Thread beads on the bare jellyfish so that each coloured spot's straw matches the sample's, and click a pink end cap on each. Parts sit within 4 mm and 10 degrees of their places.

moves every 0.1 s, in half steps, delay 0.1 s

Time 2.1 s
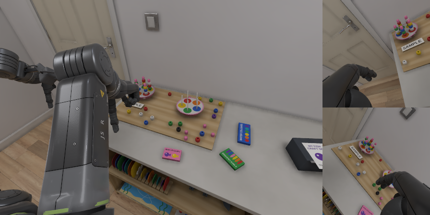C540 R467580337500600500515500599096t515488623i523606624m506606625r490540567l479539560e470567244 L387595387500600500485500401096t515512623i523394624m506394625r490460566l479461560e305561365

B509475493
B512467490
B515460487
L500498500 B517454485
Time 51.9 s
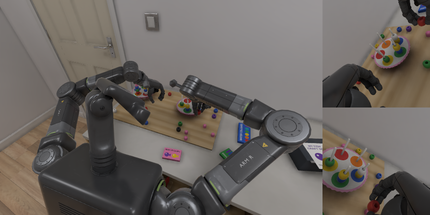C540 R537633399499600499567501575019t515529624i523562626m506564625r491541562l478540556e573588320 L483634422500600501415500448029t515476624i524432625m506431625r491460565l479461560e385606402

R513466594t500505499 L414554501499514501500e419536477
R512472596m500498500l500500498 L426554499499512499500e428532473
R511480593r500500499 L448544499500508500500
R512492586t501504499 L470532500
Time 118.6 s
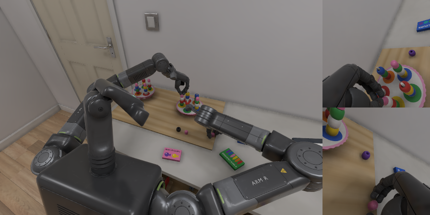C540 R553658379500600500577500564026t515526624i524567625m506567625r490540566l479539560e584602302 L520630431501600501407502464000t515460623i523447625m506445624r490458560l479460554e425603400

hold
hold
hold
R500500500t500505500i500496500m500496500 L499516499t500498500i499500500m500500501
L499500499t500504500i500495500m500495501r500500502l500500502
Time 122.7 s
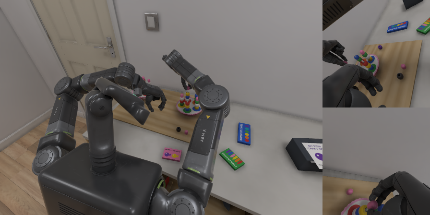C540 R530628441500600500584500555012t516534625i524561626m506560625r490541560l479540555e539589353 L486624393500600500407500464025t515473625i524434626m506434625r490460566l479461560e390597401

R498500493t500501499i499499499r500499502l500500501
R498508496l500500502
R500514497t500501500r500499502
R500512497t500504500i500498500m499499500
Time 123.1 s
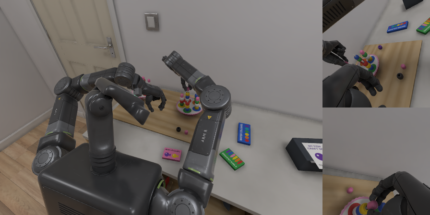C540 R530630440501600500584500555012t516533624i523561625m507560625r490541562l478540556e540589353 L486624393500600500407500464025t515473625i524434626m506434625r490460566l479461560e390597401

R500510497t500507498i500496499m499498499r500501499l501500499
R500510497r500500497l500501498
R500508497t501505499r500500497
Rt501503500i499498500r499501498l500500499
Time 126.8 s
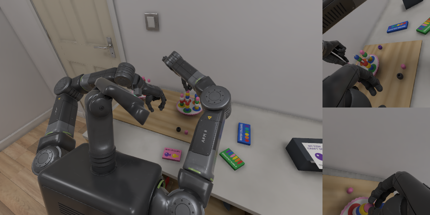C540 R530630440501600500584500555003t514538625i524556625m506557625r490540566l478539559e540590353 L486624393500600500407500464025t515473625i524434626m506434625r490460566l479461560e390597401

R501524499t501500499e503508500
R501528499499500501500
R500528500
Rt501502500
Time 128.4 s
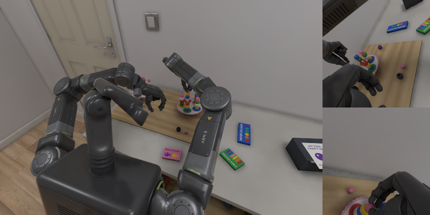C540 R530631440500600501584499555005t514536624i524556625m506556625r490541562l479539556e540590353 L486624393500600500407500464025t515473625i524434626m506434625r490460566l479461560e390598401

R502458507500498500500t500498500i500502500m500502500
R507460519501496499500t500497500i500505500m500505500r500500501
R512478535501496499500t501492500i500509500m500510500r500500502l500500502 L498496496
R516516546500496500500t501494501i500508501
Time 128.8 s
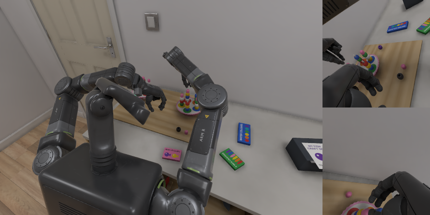C540 R531624443500600500583500556009t514534624i524558625m506558625r490541562l479539556e536589354 L486623393500600500407500464025t515473625i524434626m506434625r490460566l479461560e390597401

R516548551500496500500r500500502
R514572542500496500500t500498500i500502500r500500502l500500502
R510582528
R508580515503498500500i500501500r500499502
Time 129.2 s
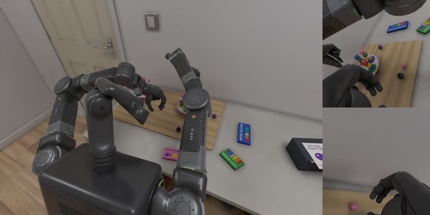C540 R534633453500600499581501558023t515528624i524566626m506567625r490541564l479539559e526597361 L486623393500600500407500464025t515473625i524434626m506434625r490460566l479461560e390597401

R505572507e512550508
R503556503
R501540499
R500516497
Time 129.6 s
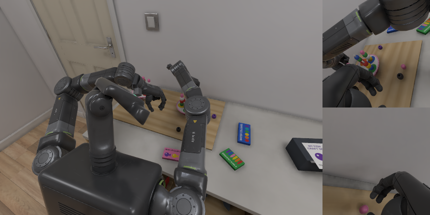C540 R535649456500600500581500559024t515527624i524567626m506567625r490540566l479539560e527607363 L486623393500600500407500464025t515473625i524434626m506434625r490460566l479461560e390597401

hold
hold
hold
hold
hold
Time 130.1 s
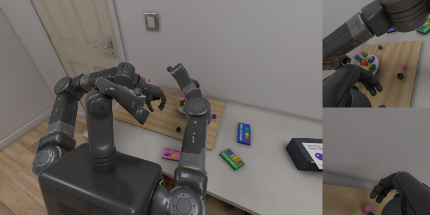C540 R535651457500600500581500559024t515527624i524567626m506567625r490540566l479539560e528608363 L486623393500600500407500464025t515473625i524434626m506434625r490460566l479461560e390597401

R500500494
hold
hold
hold
R500510494
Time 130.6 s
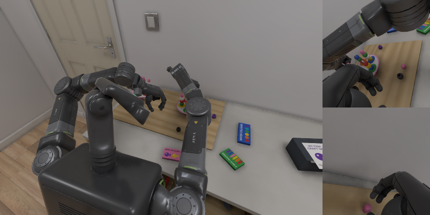C540 R535651456500600500581500559024t515527624i524567626m506567625r490540566l479539560e528608363 L486623393500600500407500464025t515473625i524434626m506434625r490460566l479461560e390597401

R501524493
R502528494
R500522497
R500512497
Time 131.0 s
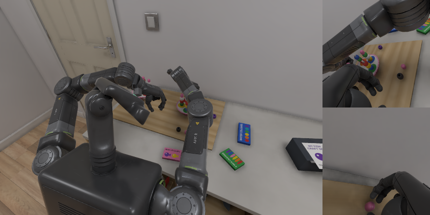C540 R535656456500600500581500559024t515527624i524567626m506567625r490540566l479539560e530610362 L486623393500600500407500464025t515473625i524434626m506434625r490460566l479461560e390597401

hold
hold
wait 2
Rt500504501i500494500m500495500
R500500497
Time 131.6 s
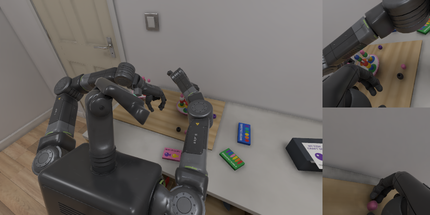C540 R535657456500600500581500559024t514527624i524567626m506567625r490540566l479539560e530611362 L486623393500600500407500464025t515473625i524434626m506434625r490460566l479461560e390597401

Rt501504500m500495500
Rt501504499i499497499m500498499
Rt501509497i499495498m500496498r500501498l500500498
R500494494t501511497i499494498m500495498r500500497
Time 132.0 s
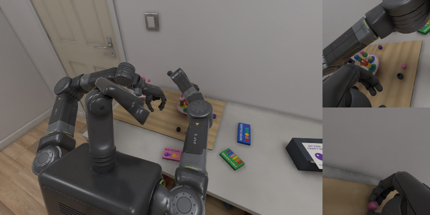C540 R535658456500600500581500559013t515533624i524560625m506561625r490540566l479539560e530611362 L486623393500600500407500464025t515473625i524434626m506434625r490460566l479461560e390597401

R500476494i499494498l501500497
R501454496t501508498i499495499r500500497 L503498497
R500430497t501507498r500500497l501501498 L515496495
R500414494t500506498i499496499m500498499r500500497l500500498 L532500491
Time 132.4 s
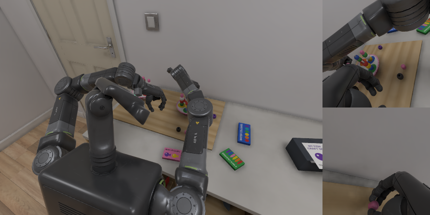C540 R535651456500600500581500559010t515534624i524559625m506560624r491540562l479539556e530609362 L487623393500600500407500464025t515473625i524434626m506434625r490460566l479461560e390597401

R503408484t500504499r500500497l500500498 L554514484e554494502
R507410471t500503499i500497499m500499500l500500498 L571530480e570500503
R514426451i500498499r499501498l500501498 L577540480e572508503
R520444432t501503500e582464458 L575548481
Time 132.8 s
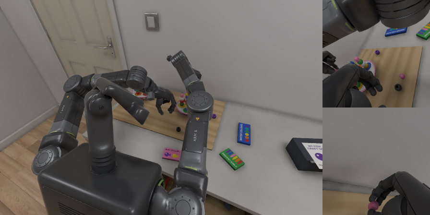C540 R536632452500600500581500559011t515534624i524559625m506560625r491540559l479540554e529599361 L500628390500600500407500464025t515473625i524434626m506434625r490460566l479461560e401596402

R522466424t501503499r499502500l500501500e589470448 L575554481
R521484422t501504499i499497500 L570558482
R516504439t501505499m500498499 L557564484
R509510465 L545560489
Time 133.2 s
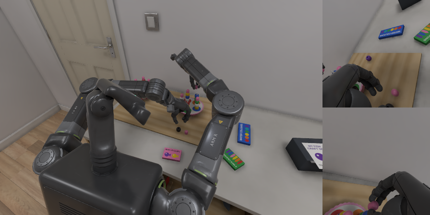C540 R541626437500600501581500559011t515533624i524559625m506560625r490542559l478541553e548593350 L516641386499600500407499464025t515473625i524434626m506434625r490460566l479461560e416600402

R502510483t500503499i500498499 L525550493
Rt500502499m500499500r500500501l501499501 L510534495
L501516499
Rt500501500i500499500r500499502l500499502 L499504499
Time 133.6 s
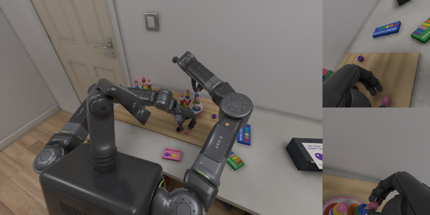C540 R542628434500600500581500559011t515533624i524559625m507560625r490542560l479541554e553593346 L521651385500600500407500464025t515473625i524434626m506434625r490460566l479461560e423606401

Rt501503500i500498500
Rt501504499
Rt501504499 L499498499500498500500
Rt500503499l501500500
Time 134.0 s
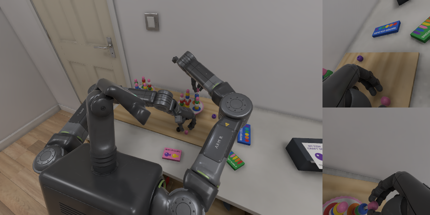C540 R542628434500600500581500559011t515533624i524559626m507560625r490541561l478540556e553593346 L521651385500600500407500464025t515473625i524434626m506434625r490460566l479461560e423607401

R497496500t500502500r500500501
R496496502t500501500l501500501
Rr500500502
Ri499499500l500500502
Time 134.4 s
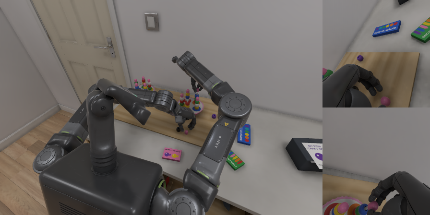C540 R542628434500600500581500559012t515533624i524559626m507560625r490541562l479540556e553593347 L521651385500600500407500463025t515473625i524434626m506434625r490460566l479461560e423607401

hold
Rt500501500m499500500r500500501
R499500499
R499510499r500500501
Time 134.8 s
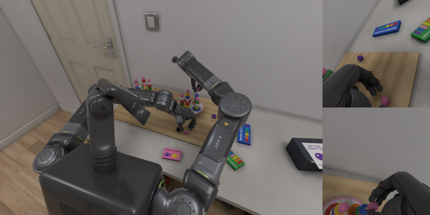C540 R542628434500600500581500559012t515532625i524559626m506560625r490541564l478540558e552593347 L521651385500600500407500463025t515473625i524434626m506434625r490460566l479461560e423607401

R499514499i500499499m501500500
R500512500l501499501
R499508499
R497508497
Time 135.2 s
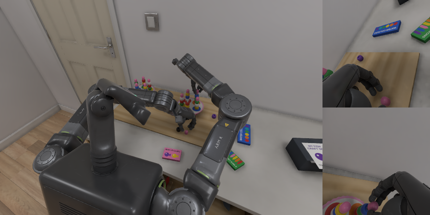C540 R542631434500600500581500559012t515532625i524559625m507560625r490541565l479539558e553595347 L521651385500600500407500463025t515473625i524434626m506434625r490460566l479461560e423607401

R497508497
R499504499500498500500
hold
hold
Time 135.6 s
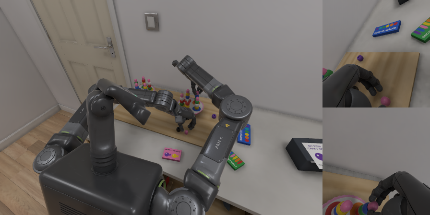C540 R542633434500600500580500560012t515532625i524559625m507560625r490541565l479539559e554596347 L521651385500600500407500463025t515473625i524434626m506434625r490460566l479461560e423607401

hold
R497500497t500501500i500499500
Rt500499500i500501500
R499496499m500502500
R499478499t500498500i500502500m500503500
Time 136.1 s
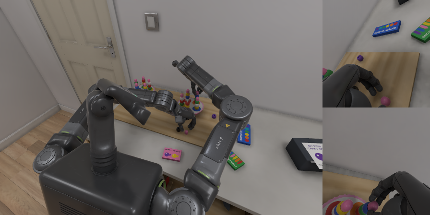C540 R542633434500600500580500560013t515532625i524560625m507560625r490541565l479539559e554596347 L521651385500600500407500463025t515473625i524434626m506434625r490460566l479461560e423607401

R497464497t500497500i500503500m500503500
R497472497i500504500m500502500
Rt500499500r500500501
Rm500501500l500500501
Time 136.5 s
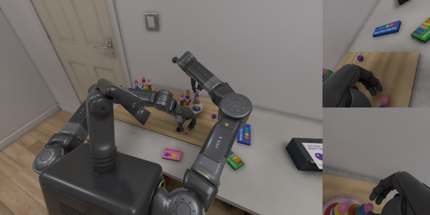C540 R542628434500600500580500560019t515529625i524563625m507563625r490541565l479539559e553594347 L521651385500600500407500463025t515473625i524434626m506434625r490460566l479461560e423607401

hold
Rt500505500i500497500m500497500
R498498496t500507500i500495500m500495500 L497506500
Rt500507500i500495500 L497514500
Rt500505500i500494500m500495500 L499518499
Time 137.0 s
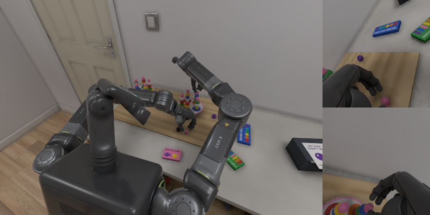C540 R542628434500600500580500560014t515533625i524562626m507561625r490541566l479539560e553594347 L521652385500600500407500463025t515473625i524434626m506434625r490460566l479461560e423607401

R499498499t501505498i499497499m499498499 L500516500e500506500
R499500499t501512496i499494498m499494498r500500498l500501498 L499514499
Rt499500500i500499500m500499500r500500501l501500500 L499512499
R497504497t499497501r500500501l500500501 L499508499
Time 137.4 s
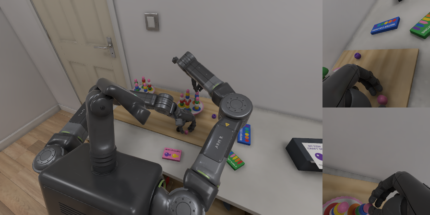C540 R542628434500600500580500560000t516541623i523556625m506556624r490541565l479539559e553594347 L521656385500600500407500463025t515473625i524434626m506434625r490460566l479461560e423609401

R499506499l500500501
R499510499t500497501 L499498499
R497518497
R497522497t500497501m500500501
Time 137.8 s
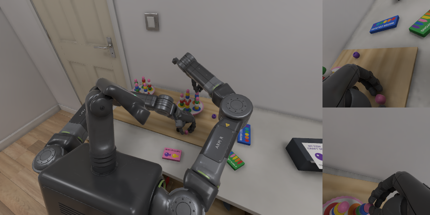C540 R542629434500600500580500560001t515540624i524556625m506556625r490541566l478539560e554595347 L521657385500600500407500463025t515473625i524434626m506434625r490460566l479461560e423609402

R497526500t500496501
R499530501m500499500
R500530500t501495502m500498500
R500528500
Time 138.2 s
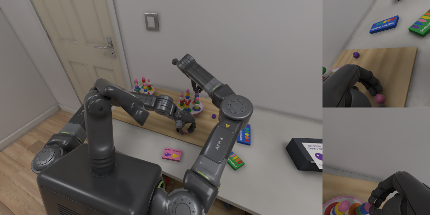C540 R542630434500600501580499560004t514537624i524556625m506557626r490541566l478539560e554595347 L521657385500600500407500463025t515473625i524434626m506434625r490460566l479461560e423610402

hold
Rt502504499m500499499
Rt501506499i499496499
Rt502507498
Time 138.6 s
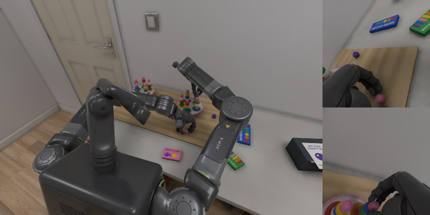C540 R542635434500600500580500560011t514531626i524558626m507557626r490541566l478539560e555597347 L522658386500600500407500463025t515473625i524434626m506434625r490460566l479461560e423610402

R497496497t501508498m499497499
R497496497t501509498i499495499 L496496499
R496494496t501509498i499494499
Rt502510498i499493498
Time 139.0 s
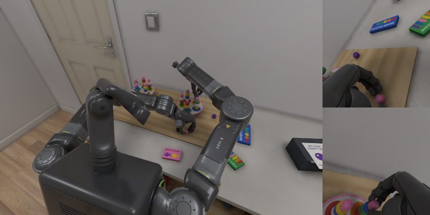C540 R542634434500600500580500560010t515533626i524559626m506557626r490541566l478539560e555597347 L521657385500600500407500463025t515473625i524434626m506434625r490460566l479461560e423609402

Rt501510497i498492497m500497498
R499496499t501511497i498491497
Ri498491496m501497498
Rt502512496i498490496
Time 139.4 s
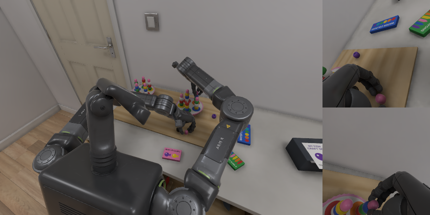C540 R542634434500600500580500560009t515534626i525559627m506556625r490541566l478539560e555597347 L521657385500600500407500463025t515473625i524434626m506434625r490460566l479461560e423609402

Rt502507496i498496496m501503499
R497496497t502504496i498500497m500507499
Rt501503496i498501497m500508499 L497498497
R498494496t501502497i498500498m500506500
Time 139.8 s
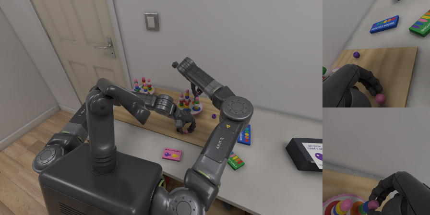C540 R542634434500600500580500560011t515534624i524560625m507559624r490541566l478539560e555597347 L521657385500600500407500463025t515473625i524434626m506434625r490460566l479461560e423609402

Rt501501499i499500499m500502501
Rt500499500i500503500m500502501
R499488499t500504500i500500501m499498500r500500499l500500499
R499474501t501512498i500497500m499494498r500500497l501500497
